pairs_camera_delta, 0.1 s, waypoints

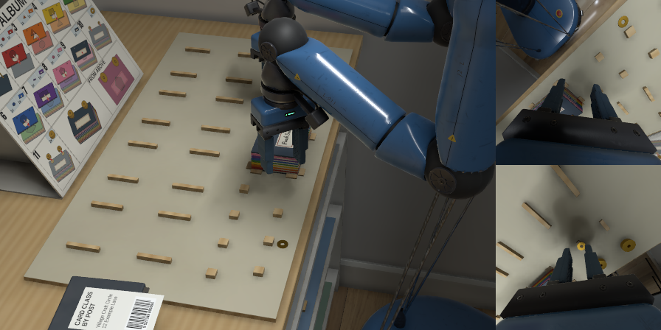R 57 -155 1619, 2 79 61, 73 -43 53, 26. L 59 -10 1389, 3 79 61, -91 27 -31, 50. Base. Camera 918, -2 -79 -61

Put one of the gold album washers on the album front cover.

R: position x=+1 y=+0 z=+1 | L: position x=+0 y=+52 z=-67 rotation rx=-1.1 ry=-22.0 rz=-16.9 grip=-24 | base forward=+0 left=+0 turn_left=+0.0
